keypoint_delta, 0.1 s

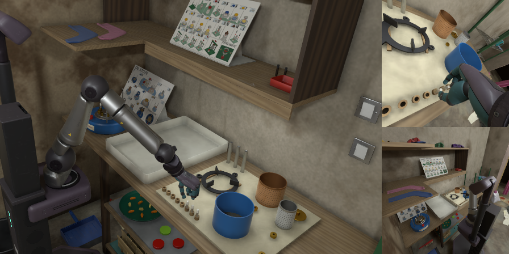R 75 924 1138, -1 100 0, 100 1 -6, 12, tips 15 28 125, 15 66 125, 6 44 74, -10 40 66, -21 39 60. Base. Camera 1008, 4 46 88, 100 -9 0

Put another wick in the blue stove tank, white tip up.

R500521497505500499496499499t500500500i500500500m500500500r500500500l501500500 B500500500
